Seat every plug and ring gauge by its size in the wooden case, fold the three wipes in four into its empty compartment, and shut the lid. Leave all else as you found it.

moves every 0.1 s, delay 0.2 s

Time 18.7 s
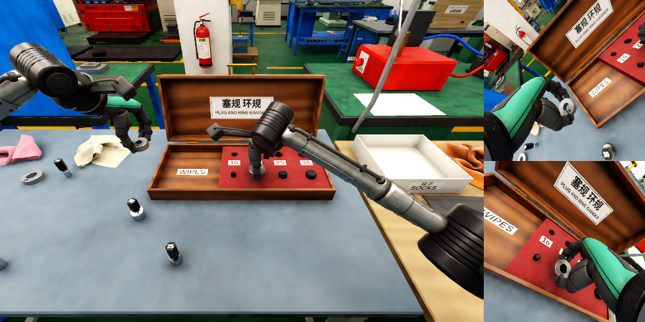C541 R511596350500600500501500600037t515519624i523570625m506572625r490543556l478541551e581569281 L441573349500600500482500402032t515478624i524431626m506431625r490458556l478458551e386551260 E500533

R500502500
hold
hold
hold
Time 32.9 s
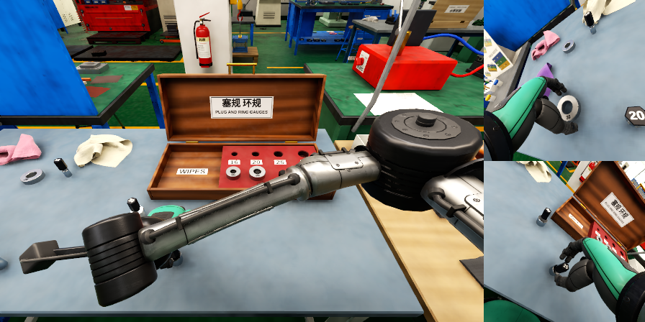C541 R467598296500600500492500600036t515522625i523572625m506573625r490540566l478539560e551540294 L351607300500600500538500408073t515497625i524409626m506409625r490460566l478461560e377517205 E500533

hold
Rt500504500i500498500m500497500 Li500502500m500503500
Rt500506500i500495500m500495500 Lt500498499i500504500m500505500
Rt500506500m500495500 Li500504500m500505500
Rt500505500i500495500m500495500 Lt500497500i500504500m500505500
Rt500505500i500495500m500495500 Lt500494500i500504500m500505500
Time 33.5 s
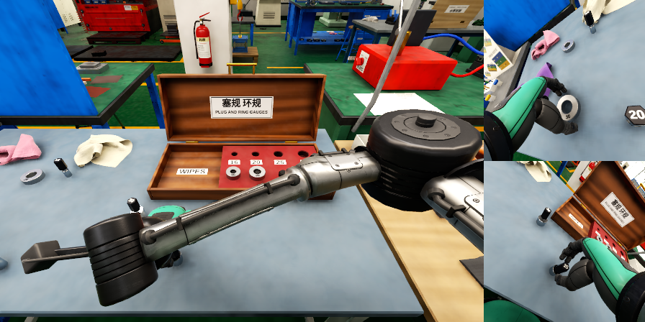C541 R467598296500600500492500600030t515525625i523570625m506570625r490540566l478539560e551540294 L351607300500600500538500408071t515497625i524411626m506411625r490460566l478461560e377517205 E500533

Rt500505500i500495500m500495500 Li500505500m500505500
Rt500505500i500495500m500495500 Lt500495500i500505500m500505500
Rt500503500i500495500m500495500 Lt500495500i500505500m500505500
Rt500500499i500495500m500499500 Li500505500m500505500
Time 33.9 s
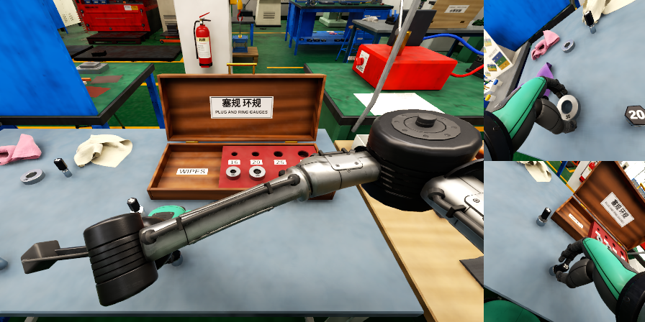C541 R467598296500600500492500600018t515531625i523564625m506563625r490540566l478539560e551540294 L351607300500600500538500408059t515491624i524416626m506418625r490460566l478461560e377517205 E500533

Rt500502499i500499500m500498499 Lt500501500i500505500m501500500
Rt500511497i499497499m500495498r500500499l501500499 Lt500496500i500502500m500502500
Rt501519494i499495497m500492496r500500497l501500497 Lt500487499i500504500m500505499r500500498l501500498
Ri499494498 Lt501478497i499508499m499509498r500500497
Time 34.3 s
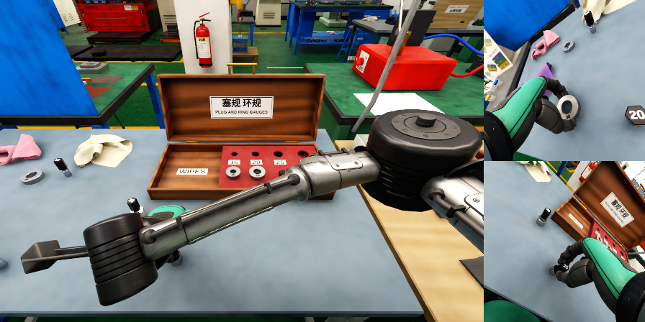C541 R467598296500600500492500600014t515531625i524559626m506561626r490540566l478539560e551540294 L351607300500600500538500408053t515489624i524421626m506421626r490460566l478461560e377517205 E500533

Rt501515495m499491496r500500497l501500497 Lt501477496i499510498m500510497r500500497l501500497
Rr500500497l501500497 L500500500t502477496i499512498m500513497r500500497
Rt500514496i499494498r500500497 Lr500500497l501500497
Rr500500497l500500498 Lr500500497
